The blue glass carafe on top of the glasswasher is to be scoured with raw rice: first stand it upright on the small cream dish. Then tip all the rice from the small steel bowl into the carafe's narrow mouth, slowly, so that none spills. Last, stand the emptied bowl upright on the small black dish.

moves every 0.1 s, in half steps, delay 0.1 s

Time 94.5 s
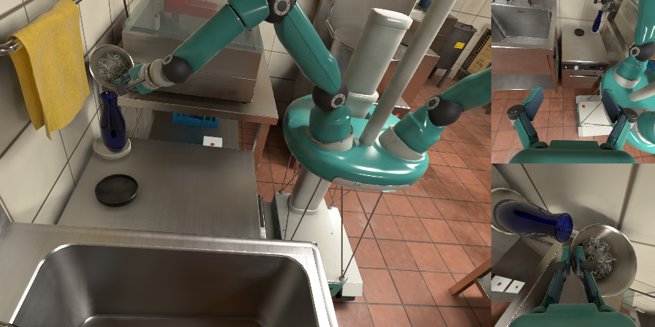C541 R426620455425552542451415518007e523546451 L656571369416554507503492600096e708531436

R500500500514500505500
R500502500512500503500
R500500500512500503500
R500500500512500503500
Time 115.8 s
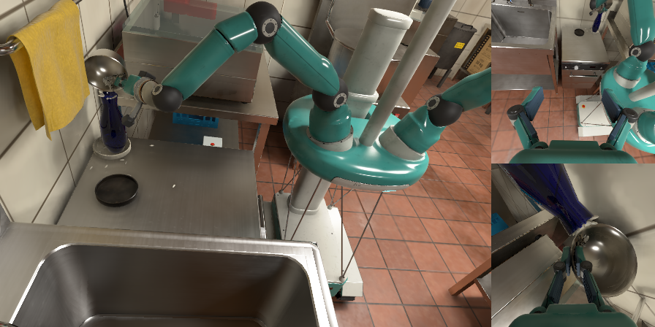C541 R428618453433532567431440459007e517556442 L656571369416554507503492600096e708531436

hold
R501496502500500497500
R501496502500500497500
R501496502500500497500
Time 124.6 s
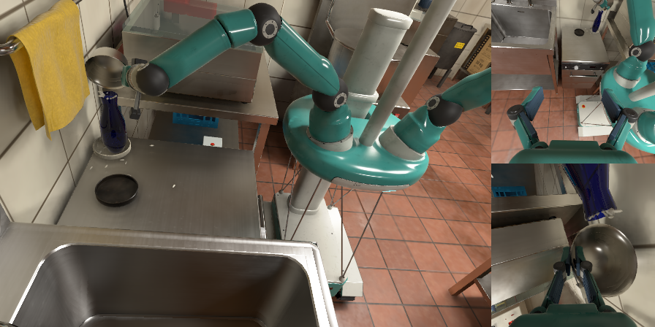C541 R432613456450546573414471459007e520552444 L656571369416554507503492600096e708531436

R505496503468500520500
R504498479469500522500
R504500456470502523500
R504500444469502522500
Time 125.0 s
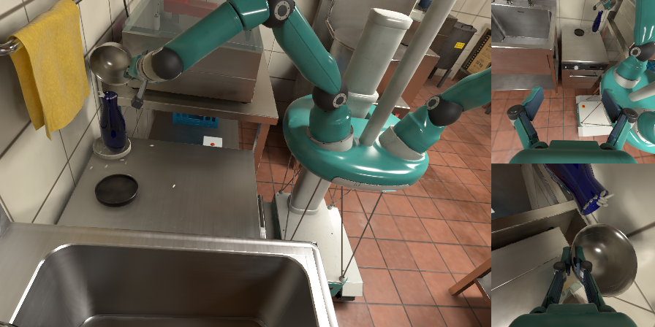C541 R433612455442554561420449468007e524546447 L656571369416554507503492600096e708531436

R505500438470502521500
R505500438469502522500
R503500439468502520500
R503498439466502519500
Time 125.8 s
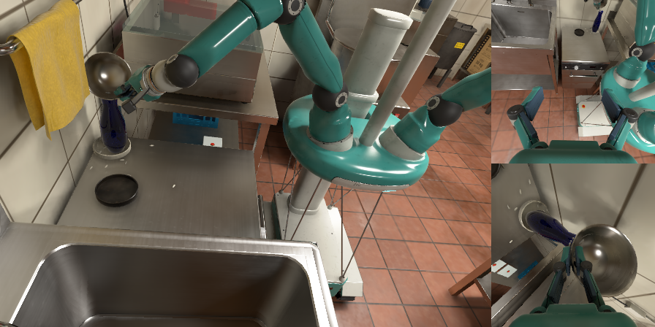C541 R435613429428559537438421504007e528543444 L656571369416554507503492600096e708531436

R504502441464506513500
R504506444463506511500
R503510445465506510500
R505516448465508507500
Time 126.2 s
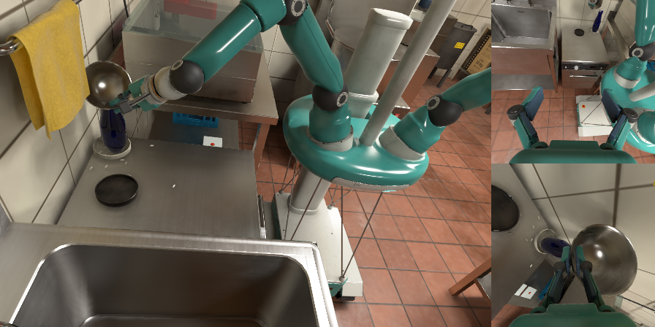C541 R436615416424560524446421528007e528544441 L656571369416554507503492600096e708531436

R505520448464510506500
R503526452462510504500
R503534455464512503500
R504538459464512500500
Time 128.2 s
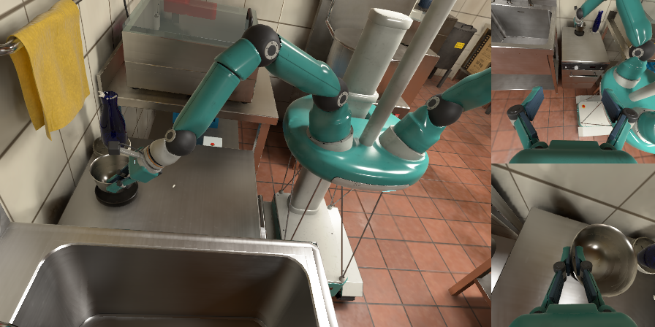C541 R438654387430571495471478593007e517564428 L656571369416554507503492600096e708531436

hold
R501508502
R501518502498500501500
R501524502
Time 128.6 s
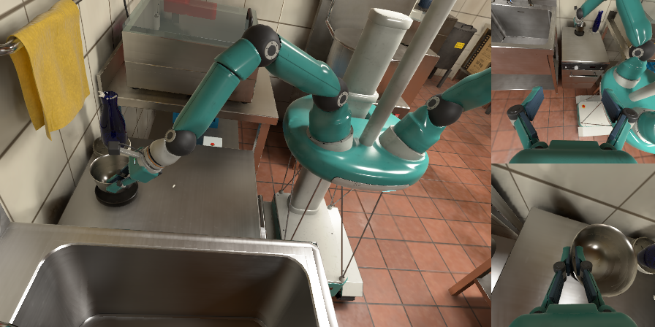C541 R439656388430571495471478593007e517566428 L657571369416554507503492600096e708531436

R500522503498500501500
R500516503
R500510500
hold
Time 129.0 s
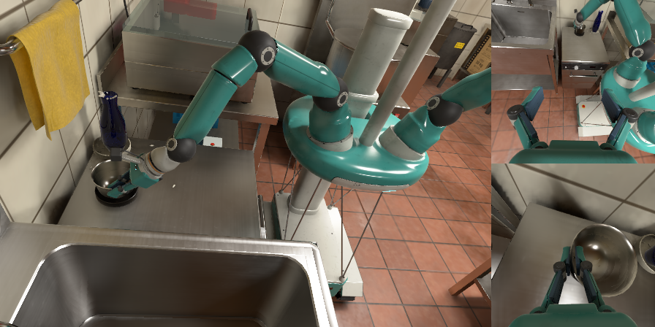C541 R439660388429570494471479594007e516568427 L656571369416554507503492600096e708531436

R500498500
hold
hold
hold
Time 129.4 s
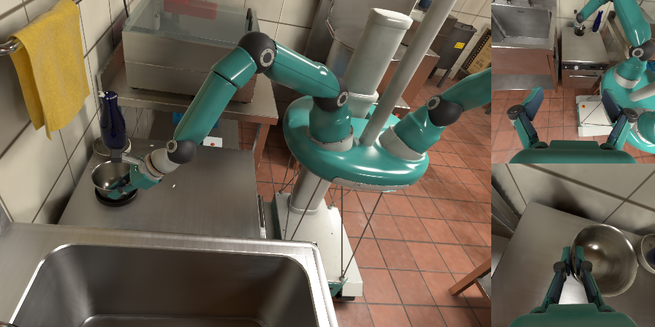C541 R439661388429570494471479593007e516568427 L656571369416554507503492600096e708531436

hold
R501498502500500500523
hold
hold
hold
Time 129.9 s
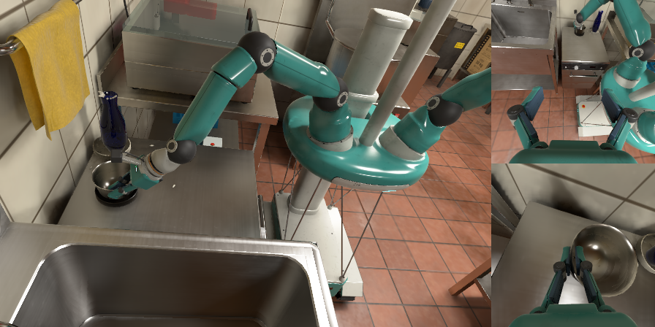C541 R439661388429570494471479593013e516568427 L656571369416554507503492600096e708531436

hold
hold
hold
hold
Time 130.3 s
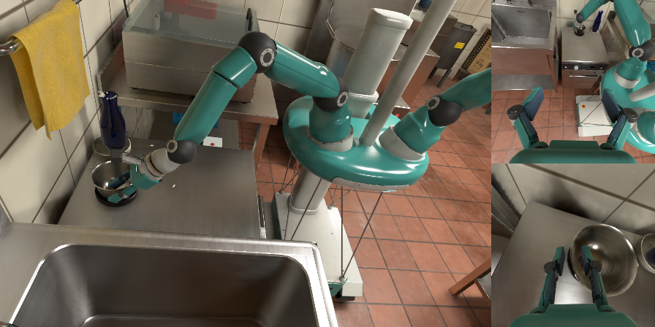C541 R439661388429570494471479593030e516568427 L656571369416554507503492600096e708531436

R504492502
R514484502
R529472505499500498500
R547462511499498498500
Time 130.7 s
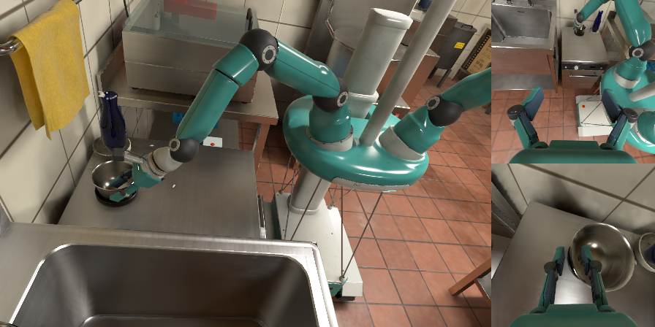C541 R442658388430571494471479594030e517565428 L656571369416554507503492600096e708531436

R560468524496496495500
R569490543494494489500
R570514557492494483500
R568530564490496477500
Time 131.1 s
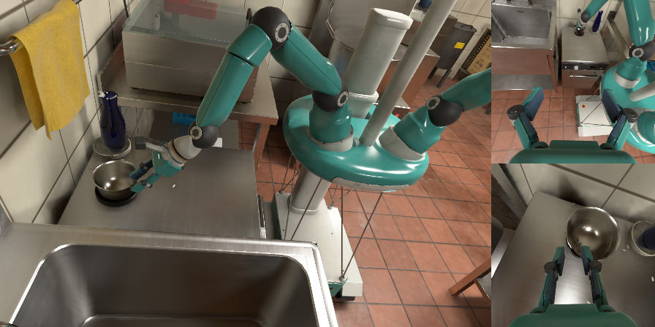C541 R456655396435575488466485593030e522554435 L656571369416554507503492600096e708531436

R567538567490498475500
R566538568492500473500
R556540558494500477500
R539546540496502482500
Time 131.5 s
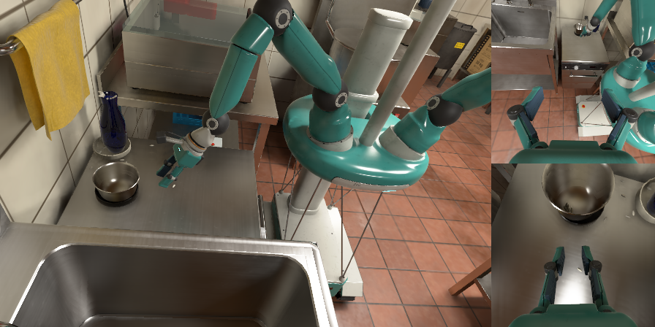C541 R469664410449584483464497593030e522550442 L657571369416554507503492600096e708531436

R523546523499502488500
R510538510
R501522504499500498500
R498508501
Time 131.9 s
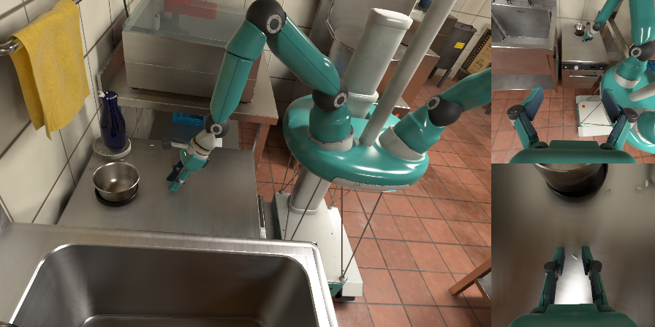C541 R472672413453587482464500593030e518555442 L656571369416554507503492600096e708531436

hold
R500498500
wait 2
R500498500500500500476
hold
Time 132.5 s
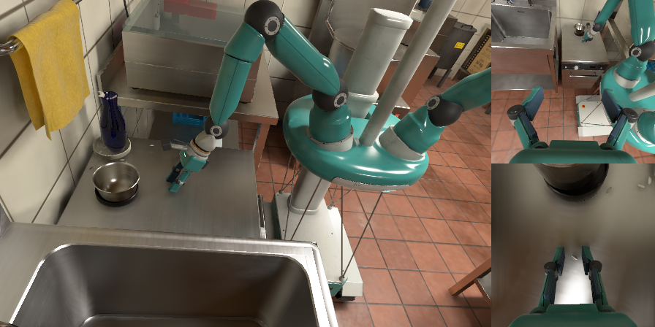C541 R472672413453587482464500593030e518555442 L656571369416554507503492600096e708531436

hold
hold
hold
hold
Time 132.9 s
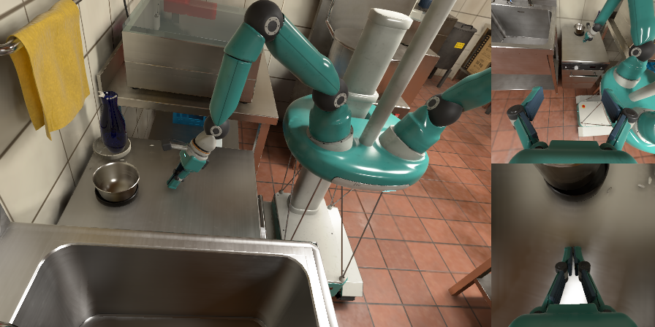C541 R472672412453587482464500593003e518555442 L656571369416554507503492600096e708531436

R500490500
R500476500
R492456506
R481438515497502500500
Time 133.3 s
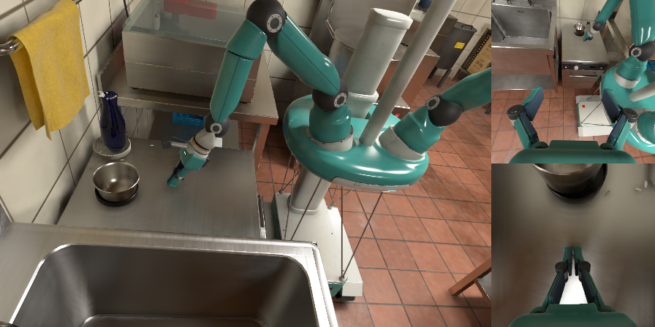C541 R472668413453587482464500593003e520551443 L656571369416554507503492600096e708531436

R463426524493502498500
R447424533490502497500
R441428538492502499500
R443432537494502499500
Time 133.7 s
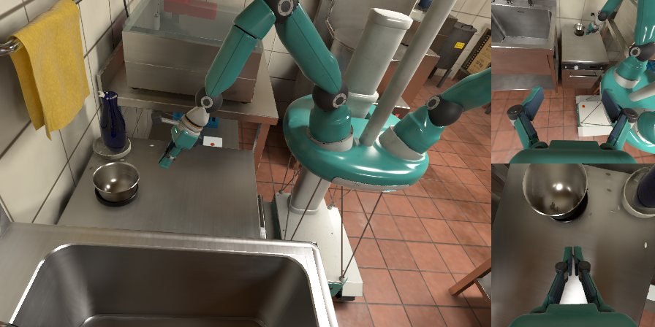C541 R462653419454586478466506594003e526544451 L656571369416554507503492600096e708531436

R444432536497500500500
R443428537
R440426540
R438426541503498500500
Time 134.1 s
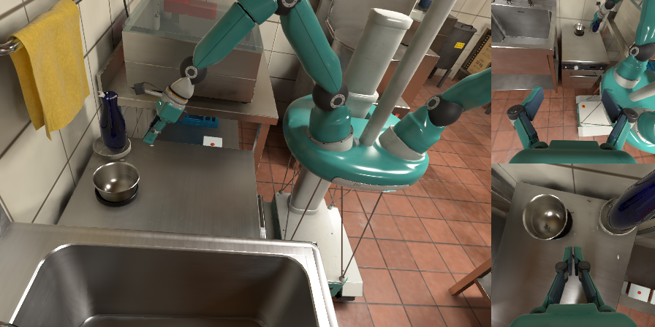C541 R449638427454586477466507594003e528540455 L656571369416554507503492600096e708531436

R438426541504498502500
R438424541506498501500
R438428541507500502500
R435442540507500502500
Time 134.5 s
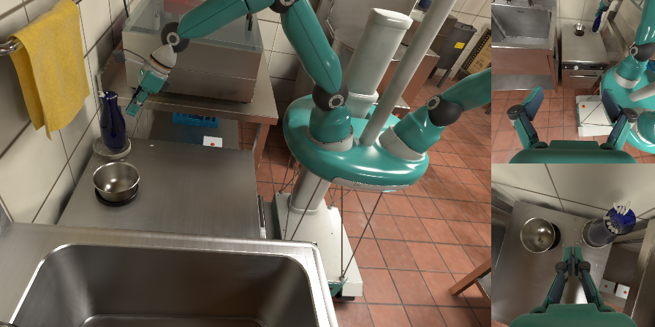C541 R436622436454586479465503593003e527541458 L657571369416554507503492600096e708531436

R434460542506500501500
R436480542
R443494537503500500500
R457500529501500502500
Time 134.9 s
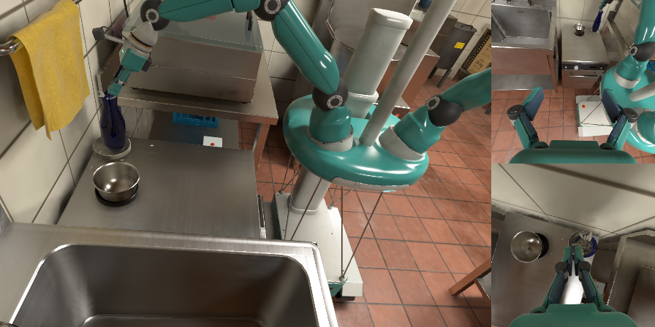C541 R423617444454587482464501593003e519549460 L656571369416554507503492600096e708531436

R471502518
hold
R497498502
R500498500
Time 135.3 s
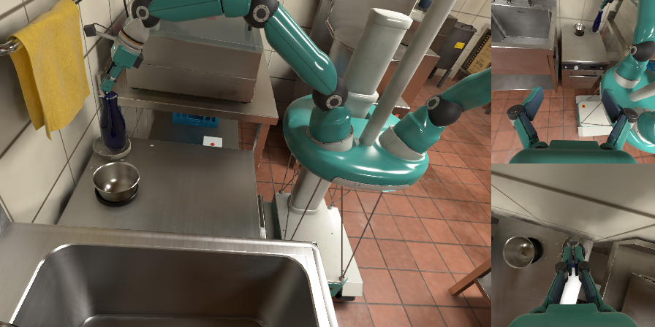C541 R419617447454587482464500593003e516553460 L656571369416554507503492600096e708531436

hold
hold
hold
hold
hold
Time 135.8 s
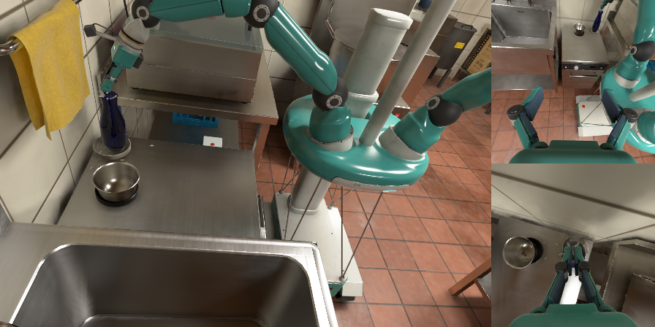C541 R419618447454587482464500593003e516553460 L656571369416554507503492600096e708531436

R500498500
hold
hold
hold
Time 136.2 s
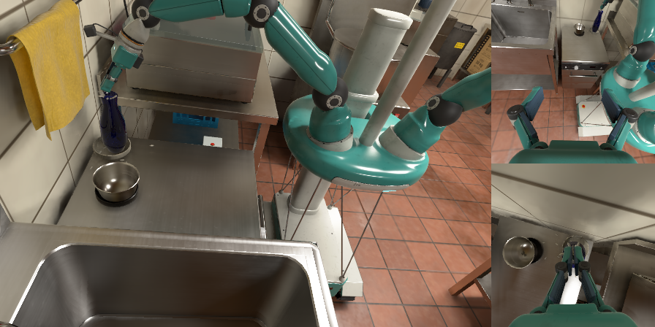C541 R419618446454587482464500593003e516553460 L656571369416554507503492600096e708531436

R500498500
hold
hold
hold
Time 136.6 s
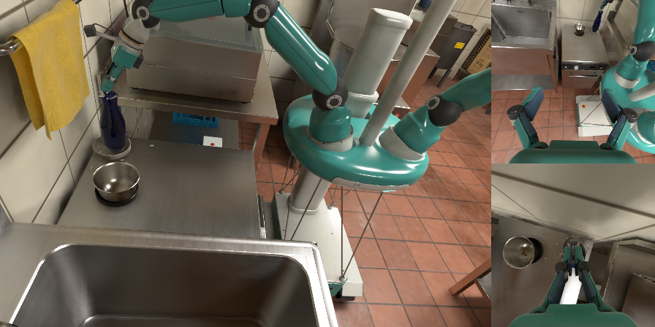C541 R419618446454587482464500593003e516553460 L656571369416554507503492600096e708531436

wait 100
R500498500500500500519
hold
hold
hold
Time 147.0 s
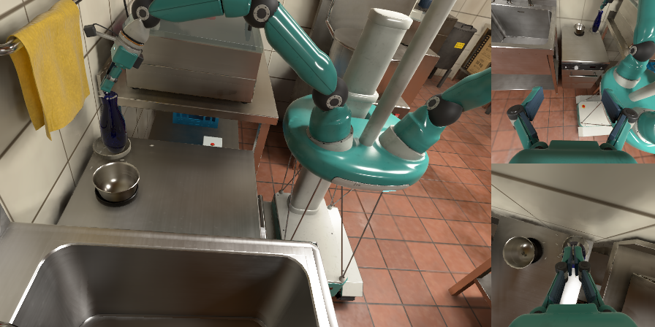C541 R419618446454587482464500593005e516553460 L656571369416554507503492600096e708531436

hold
hold
hold
R511496504
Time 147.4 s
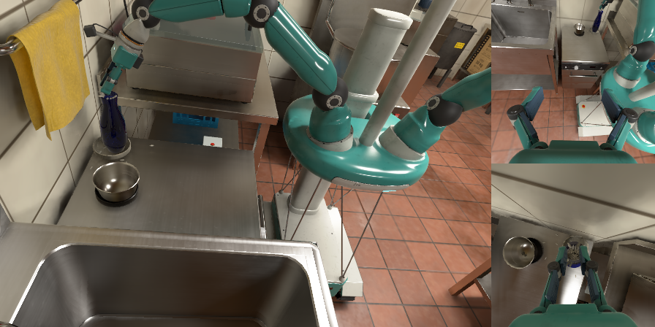C541 R419618446454587482464500593022e516553460 L656571369416554507503492600096e708531436

R526494510
R546490520
R564488526
R575502528502496499500
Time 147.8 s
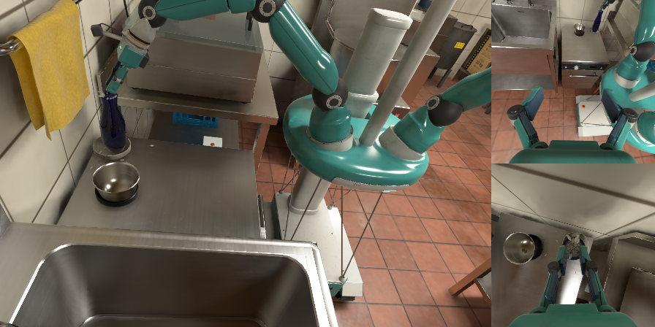C541 R426617449453587482465500593022e524544462 L656571369416554507503492600096e708531436

R578522528503494495500
R561552523502492493500
R540578515501490492500
R523596510503490490500
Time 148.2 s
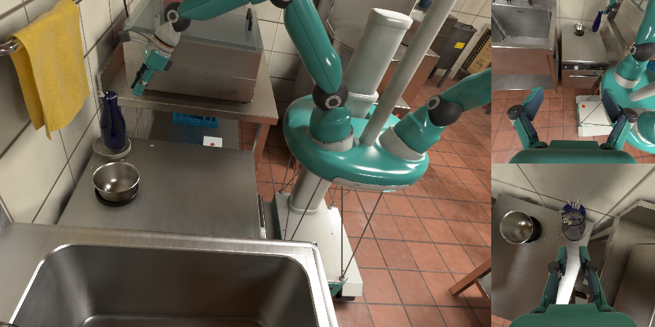C541 R440624454457588481460500592022e528540463 L657571369416554507503492600096e708531436

R515600506503492490500
R512600506502492493500
R511598504503492495500
R508598504503492495500
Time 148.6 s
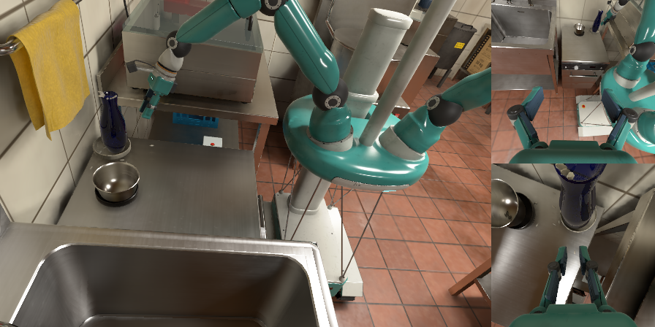C541 R443646456463591480454501589022e519549464 L657571369416554507503492600096e708531436

R507596502503492495500
R507584502503494498500
R506570501502496499500
R504550502502498499500
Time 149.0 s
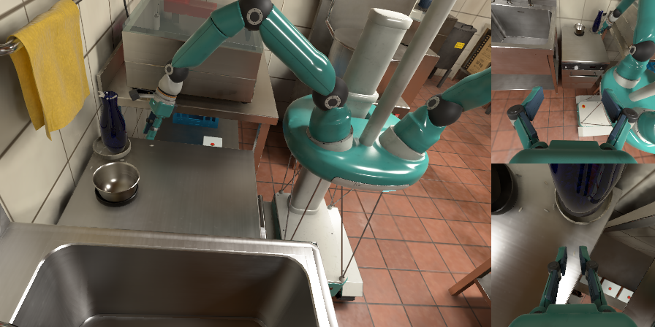C541 R445666456467592481450500586022e511559464 L656571369416554507503492600096e708531436

R501534502
R500516500
R500506500
hold
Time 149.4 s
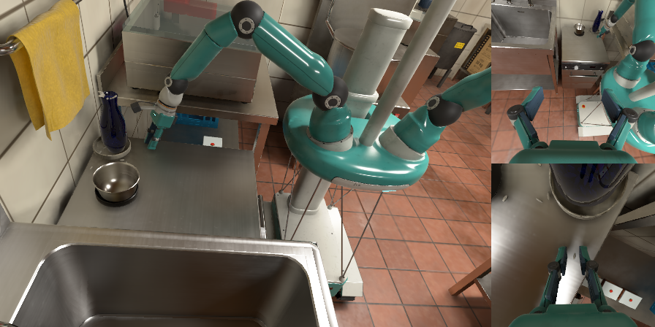C541 R445673456468593481449500586022e509563464 L656571369416554507503492600096e708531436

hold
hold
R498498501500500500485
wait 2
R500498500
hold
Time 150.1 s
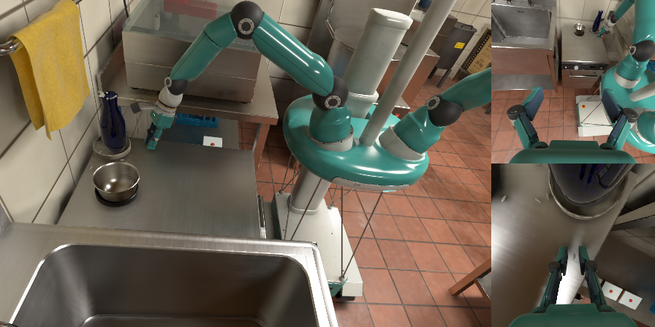C541 R445673456468593481449500586010e509563465 L656571369416554507503492600096e708531436

hold
R500492500
R500478500
R500456500
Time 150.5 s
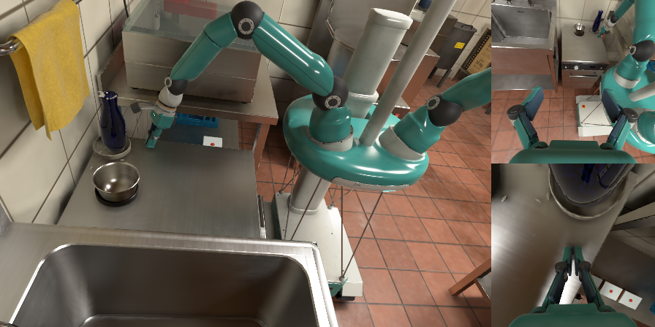C541 R445672456468593481449500586003e510562464 L656571369416554507503492600096e708531436

R497430500498502501500
R493410498496506501500
R489398496494508502500
R483394495495510504500
